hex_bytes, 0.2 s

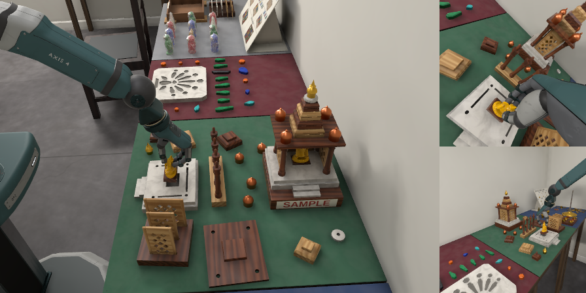R -157 658 694, -33 94 1, 94 33 5, 13, tips 15 33 124, 24 61 125, 7 61 124. Base. Camera 766, -2 66 75, 100 4 0

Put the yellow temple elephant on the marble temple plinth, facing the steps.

7FF801817800800800FFF800800800800800800800800800800800800
